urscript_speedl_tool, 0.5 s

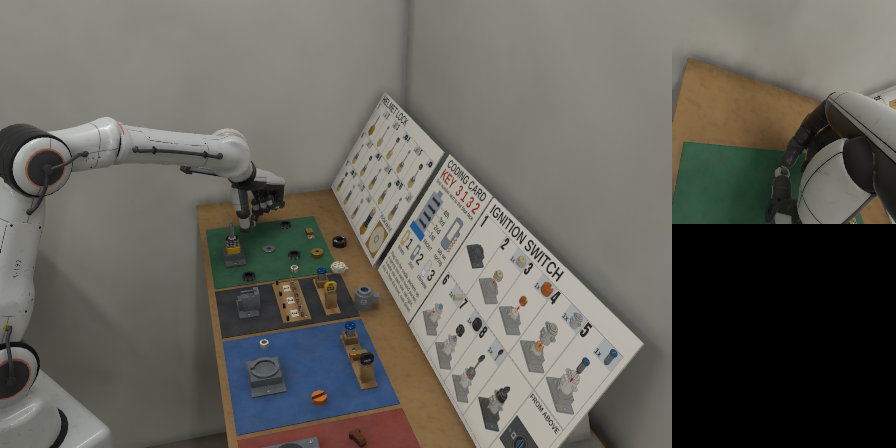R -211 783 1395, 1 100 3, 27 -3 96, 3, tips 24 48 154, 25 83 156, 9 62 97, -14 58 87, -31 57 78. Base. Camera 800, -1 49 87, 100 1 0

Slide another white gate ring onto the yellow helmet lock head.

speedl(in_tool([-0.002, -0.066, -0.099, 0.00, 0.02, -0.67]), a=5)
rq_move(253)
set_thumb([0.000, 0.000, 0.000])
set_index([0.000, 0.000, 0.000])
set_middle([0.000, 0.000, 0.000])
set_ring([0.000, 0.000, 0.000])
set_little([0.000, 0.000, 0.000])
set_base([0.000, 0.000, 0.000])
